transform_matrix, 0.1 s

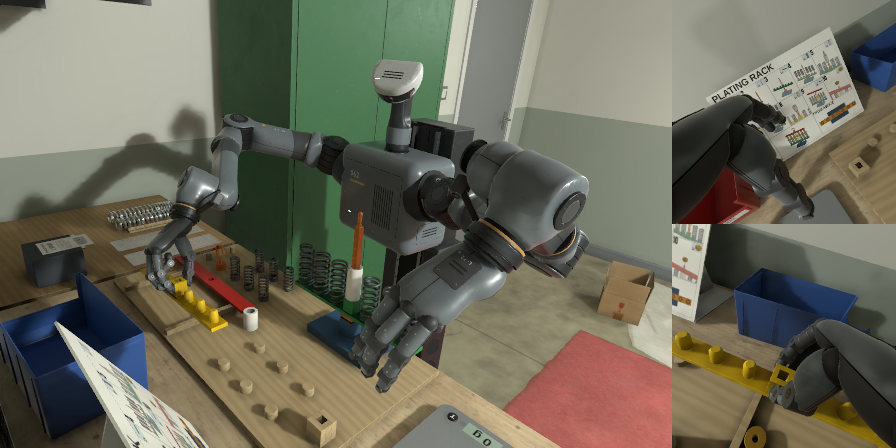R 645 -16 1006, -5 41 -91, 99 11 0, 20, tips 17 27 123, 25 64 125, 6 64 125, -13 41 60. L 560 531 1173, 0 -26 -97, -100 1 0, 96, tips 17 13 122, 29 -106 123, 6 -107 125, -18 -107 121. Camera 898 807 1486, -59 -72 -38, -79 61 6
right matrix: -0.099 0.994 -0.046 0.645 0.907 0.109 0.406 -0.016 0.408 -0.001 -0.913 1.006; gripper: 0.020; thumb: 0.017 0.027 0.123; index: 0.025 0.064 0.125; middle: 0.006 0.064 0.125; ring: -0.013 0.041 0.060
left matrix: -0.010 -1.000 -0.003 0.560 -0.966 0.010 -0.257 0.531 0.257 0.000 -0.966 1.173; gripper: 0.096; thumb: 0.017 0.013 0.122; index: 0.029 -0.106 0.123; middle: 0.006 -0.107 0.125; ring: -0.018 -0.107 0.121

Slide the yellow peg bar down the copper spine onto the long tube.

right matrix: -0.105 0.993 -0.052 0.617 0.912 0.117 0.394 0.011 0.397 -0.006 -0.918 1.044; gripper: 0.006; thumb: 0.021 0.057 0.112; index: 0.024 0.049 0.120; middle: 0.006 0.048 0.118; ring: -0.013 0.041 0.058
left matrix: -0.010 -1.000 -0.002 0.560 -0.966 0.010 -0.258 0.531 0.258 -0.001 -0.966 1.173
